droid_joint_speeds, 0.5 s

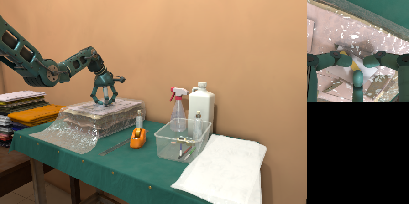R joints -15 44 65 -17 -71 -157, 661 118 119, 3 -2 -100, -99 15 -3, 22, tips 0 -19 138, 16 9 136, -17 10 137. Torso joints 628. Camera -76 -643 351, 81 54 -21, 55 -83 0

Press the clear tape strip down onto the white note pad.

[0.00, 0.00, -0.03, 0.01, 0.01, 0.00, 0.76, 0.000, -0.013, -0.001, 0.010, 0.007, 0.000, -0.010, 0.006, 0.000, 0.000]
